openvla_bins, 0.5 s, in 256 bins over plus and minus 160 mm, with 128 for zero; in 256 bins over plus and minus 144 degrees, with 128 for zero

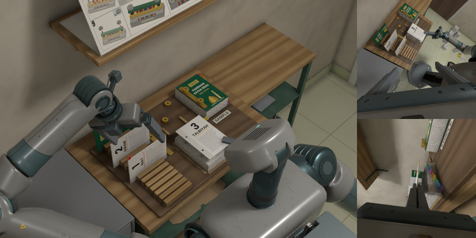R 166 79 1861, -96 -24 15, -5 67 74, 2. L -110 52 1421, 32 42 85, 94 -6 -33, 128. Base. Camera 1512, 5 -67 -74

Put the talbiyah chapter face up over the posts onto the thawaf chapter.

128 130 130 128 128 128 1 128 128 128 128 128 128 255 128 128 128
